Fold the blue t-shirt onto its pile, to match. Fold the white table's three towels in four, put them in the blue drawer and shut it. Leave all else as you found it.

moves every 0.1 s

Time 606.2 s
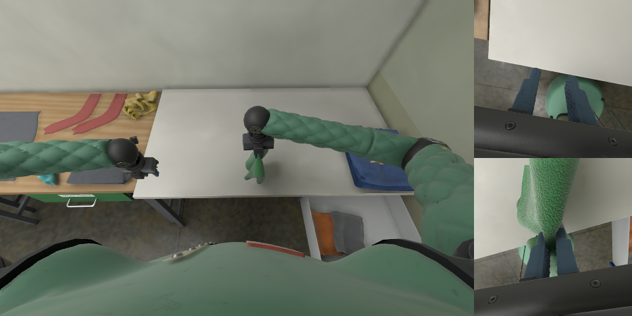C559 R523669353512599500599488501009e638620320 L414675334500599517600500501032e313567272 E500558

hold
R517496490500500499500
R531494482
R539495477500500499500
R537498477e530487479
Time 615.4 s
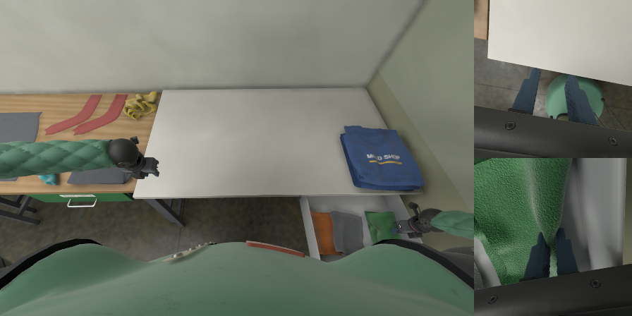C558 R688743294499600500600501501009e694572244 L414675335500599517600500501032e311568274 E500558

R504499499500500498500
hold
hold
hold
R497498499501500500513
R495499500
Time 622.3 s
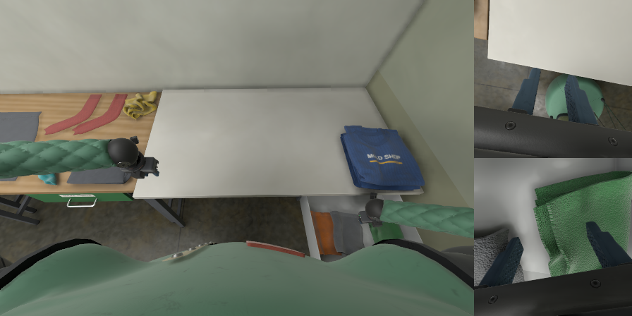C558 R667745306542591501591458501080e689590254 L414675334500599517600500501032e312567274 E500558

R493499500
R492498500
R492498499
R493499499
R494499499
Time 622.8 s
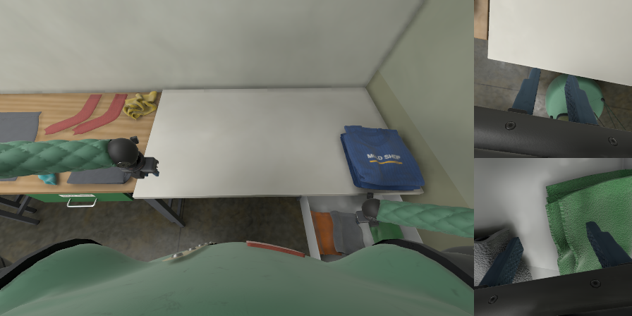C558 R663745307542591501591458501080e688591254 L414675334500599517600500501032e312567274 E500558

R495499500
hold
hold
hold
R499491499
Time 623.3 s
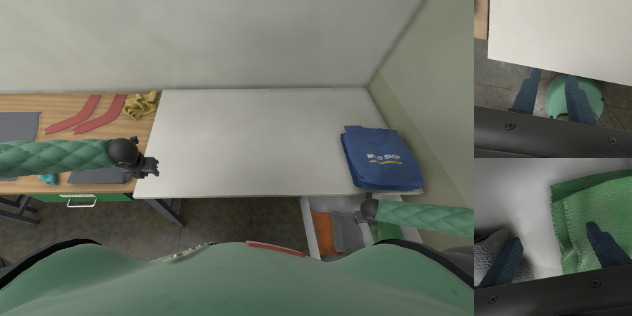C558 R662745307542591500591458501080e688591254 L414675334500599517600500501032e312567274 E500558

R500482499500501500496
R502472498
R502467496500500501491
R500463494500500503500
R498463492500500506486
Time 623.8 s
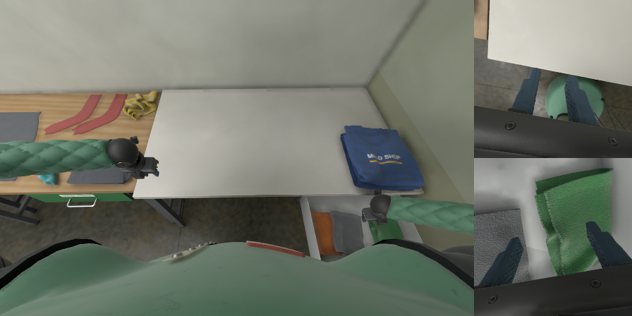C558 R663730305539592500592461500072e692580250 L414675334500599517600500501032e312567274 E500558

R497465490500500507500
R497466487500500507495
R496467484500500507500
R496468481500500507495
R494471478501498506500
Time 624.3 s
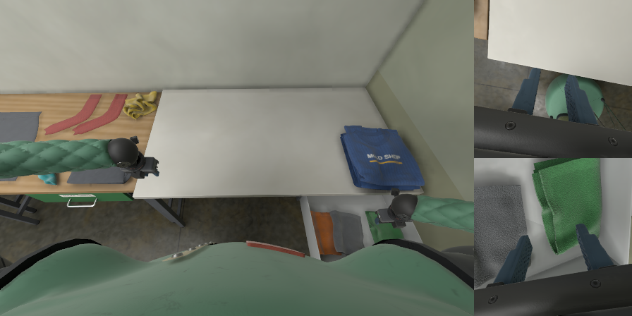C558 R661713298527596500596473501056e696561241 L414675334500599517600500501032e312567274 E500558

R493473475501496503497
R491477473501495501500
R489480472502495501497
R487482469502495501500
R485485469501495501497
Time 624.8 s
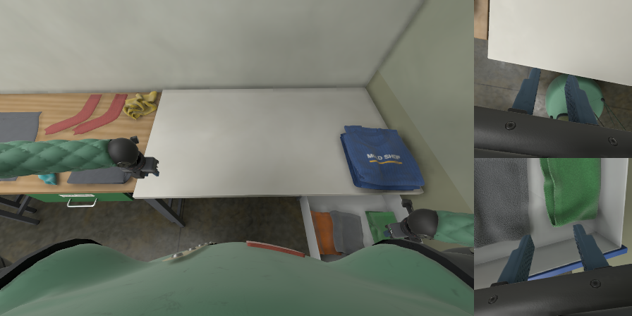C558 R656702283524597505596475509047e696546234 L414675335500599517600500501032e312567274 E500558

R485488469501495501500
R486490469501496501500
R488493474501497500500e500493492
R490495480501497500500
R494497490
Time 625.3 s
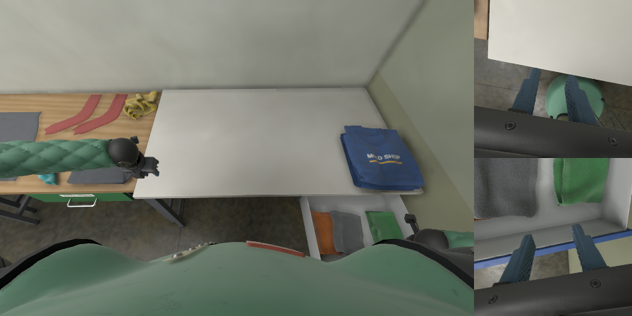C558 R650699271523597509596476515047e696540230 L414675335500599517600500501032e312567274 E500558

R498499495
hold
hold
R492500498500501501500
R484502496500502503500
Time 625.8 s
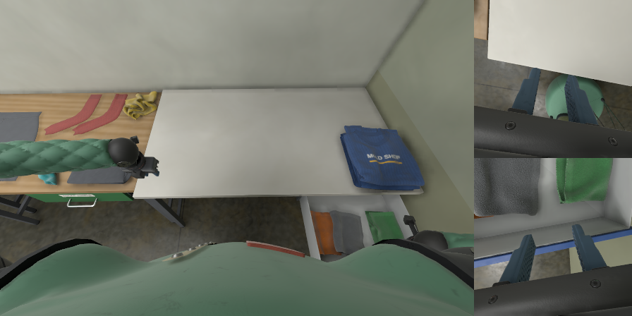C558 R648699270522597508596477514047e696541230 L414675335500599517600500501032e312567274 E500558

R476503495499502504500
R470504494499503505500
R466505494500503505500
R466506494500503505500
R466506494500503506500
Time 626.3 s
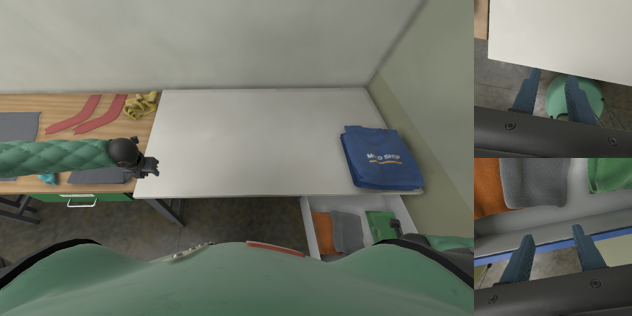C558 R632702267514599507599486509047e696548233 L414675335500599517600500501032e312567274 E500558

R466506494500504506500
R466506494499504506500
R466506494499503506500
R466505494500503506500
R467505494500503505500
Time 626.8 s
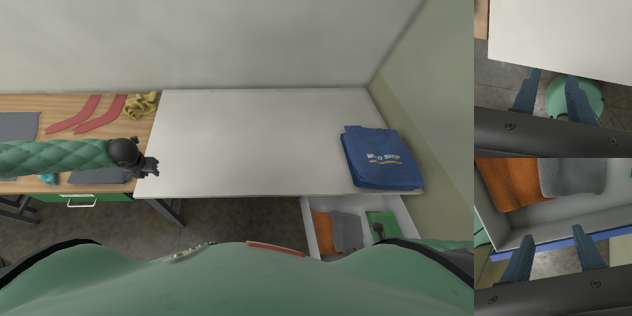C558 R615706264503600505600496503047e696559237 L414675335500599517600500501032e312567274 E500558

R473504496500503504500
R480503497500502503500
R489501497500501502500
R496500498
hold
hold
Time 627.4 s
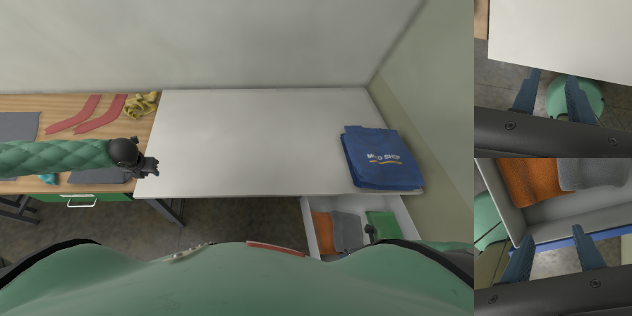C558 R608707263500600505600500501047e696565239 L414675335500599517600500501032e312567274 E500558

hold
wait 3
R503500505
R507500512499500500504
R510501521
R512502526499500500505
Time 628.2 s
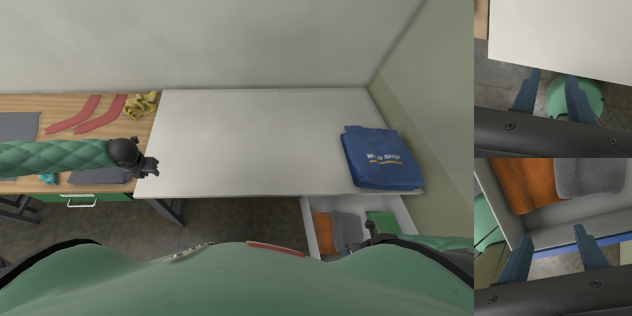C558 R610708268500600504600500500051e696564240 L414675335500599517600500501032e312567274 E500558

R513504529498500500500
R513506528498500500505
R513508528498500500500
R513510525
R512515523499500500500
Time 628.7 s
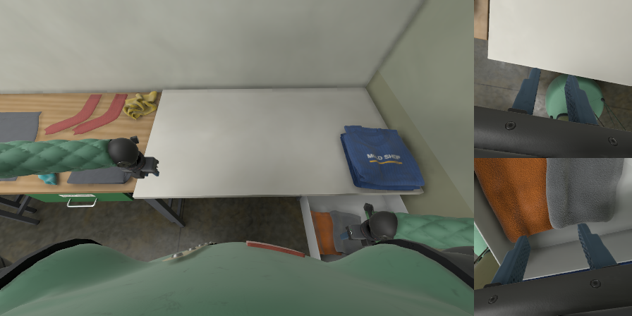C558 R617712283500600500600500500060e695567242 L414675335500599517600500501032e312567274 E500558

R510520521500500499503
R508524517
R507527514500500500500
R506529511e494522516
R504529509
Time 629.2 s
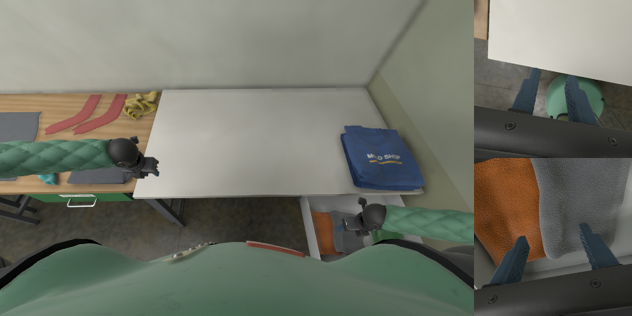C558 R622726292500600499600500501063e693577248 L414675335500599517600500501032e312567274 E500558

R503523507
R502517502500500500503
R500508501
R500502500
hold
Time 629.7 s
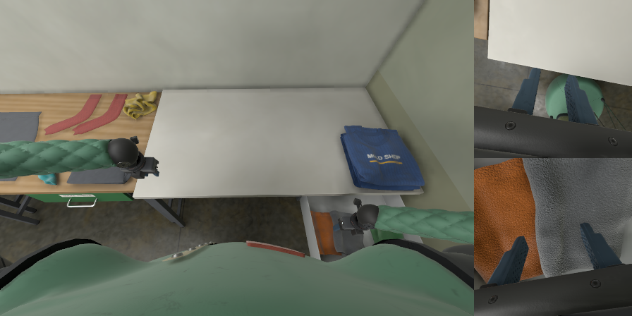C558 R623734295500600500600500501066e691582251 L414675334500599517600500501032e312567274 E500558

hold
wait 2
R499502499500501499500
R499505499500502499500
R499510499501503500500
R499512499501504500500
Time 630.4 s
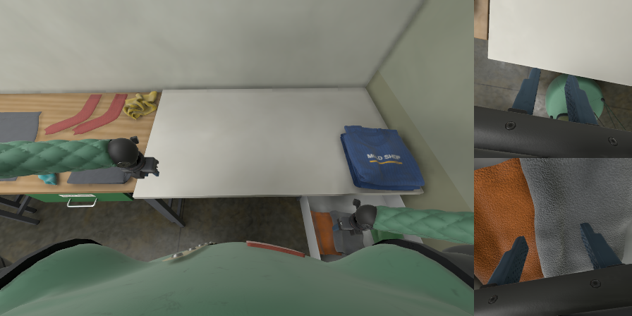C558 R623736295500600500600500498066e691584252 L414675334500599517600500501032e312567274 E500558

R498514498500505500500
R498514499500505500500
R499514499500504500500
R499513499500504500500
R499510499500504499500
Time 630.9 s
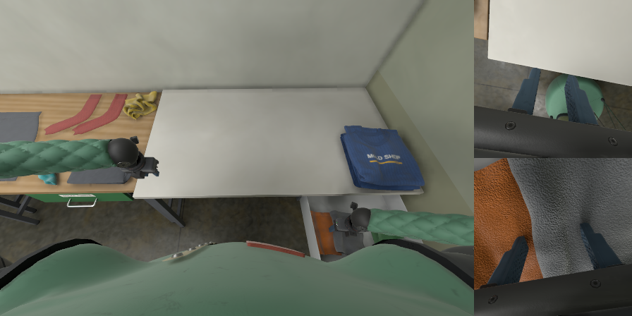C558 R622744294500600500599500490066e689591253 L414675334500599517600500501032e312567274 E500558

R499507499501503499500
R499504499
hold
hold
hold
R498499500500500500492
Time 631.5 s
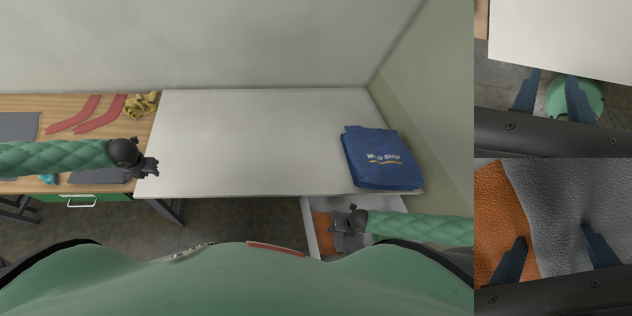C558 R622747294501600501599499487066e688593254 L414675334500599517600500501032e312567274 E500558

R497499500500500500485
hold
R498499499500500501480
R497499499
R497500499500500500490
